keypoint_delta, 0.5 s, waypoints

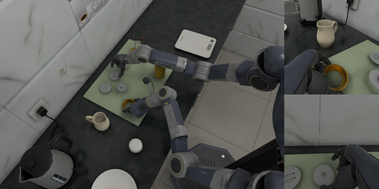R -171 927 674, -39 89 -25, -57 -2 82, 45, tips 15 6 124, 15 88 125, 6 43 75, -10 40 66, -21 39 60. L -92 955 470, -43 78 45, 72 0 70, 45, tips 15 -5 124, 15 -87 125, 6 -43 67, -9 -40 59, -21 -40 54. Base. Camera 1881, -3 87 49, 100 3 0

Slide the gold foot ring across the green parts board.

R495515496t500500500i500500500m500500500r500500500l500500500 L501500500496500496502500503t500501500i500499500m500500498r499500499l499499499 B500500500
